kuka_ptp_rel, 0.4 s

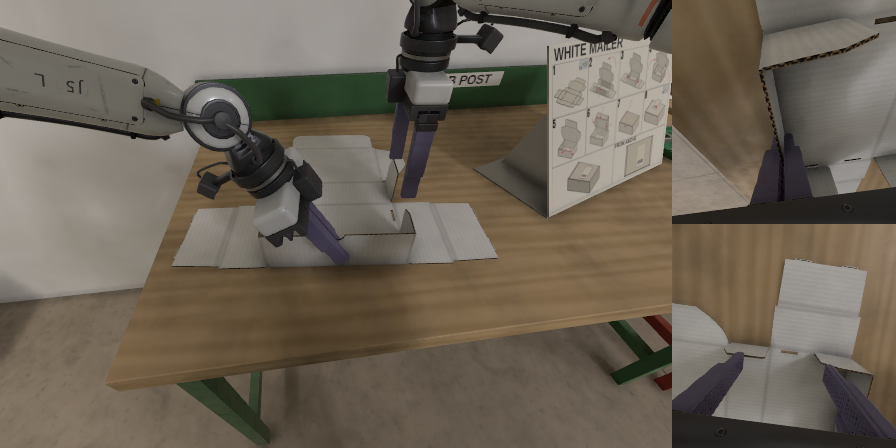R joints 113 15 -110 60 -63 90 -50, 567 -117 102, 0 0 -100, -100 -2 0, 106. L joints 121 27 -125 106 -49 39 -34, 434 -5 35, 2 -50 -87, 100 3 1, 3. Torso joints 212. Base. Head 0 45. Camera 151 0 383, 71 0 -71, 0 -100 0

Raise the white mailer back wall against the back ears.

R: PTP_REL {A1 -7.12, A2 -8.24, A3 -0.35, A4 -19.61, A5 -1.78, A6 0.59, A7 -10.60}
R: GRIP(109.9)
L: PTP_REL {A1 0.07, A2 -0.02, A3 -0.01, A4 0.06, A5 -0.02, A6 -0.03, A7 0.08}
L: GRIP(0.0)
